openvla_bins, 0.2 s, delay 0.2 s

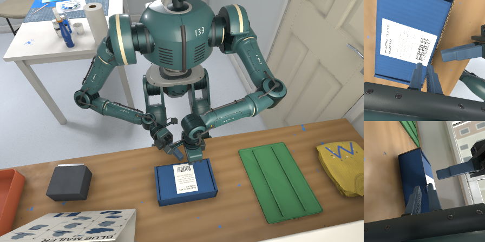R -8 143 868, 65 67 -34, 4 -48 -87, 15. L 33 148 813, -1 64 77, -22 -75 62, 11. Base. Camera 1576, 0 -62 -79

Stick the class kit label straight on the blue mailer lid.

95 124 116 128 128 128 139 137 120 120 124 106 112 140 128 128 128
